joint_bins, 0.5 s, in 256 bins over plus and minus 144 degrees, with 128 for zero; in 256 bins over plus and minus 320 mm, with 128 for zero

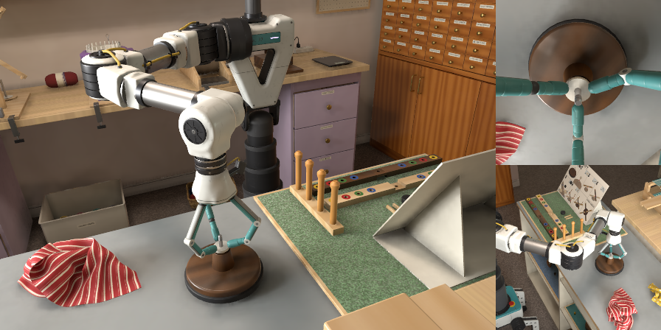R joints 94 53 -96 93 90 -84 38, 638 -340 57, 1 0 -100, 100 4 1, 26, tips 0 -20 166, 18 10 167, -16 9 167. Torso joints 318. Base. Camera 1261 -475 588, -85 28 -46, 34 94 -6

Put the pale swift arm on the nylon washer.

132 135 129 151 113 131 145 92 128 119 139 135 132 139 122 132 138 128 128 128 128
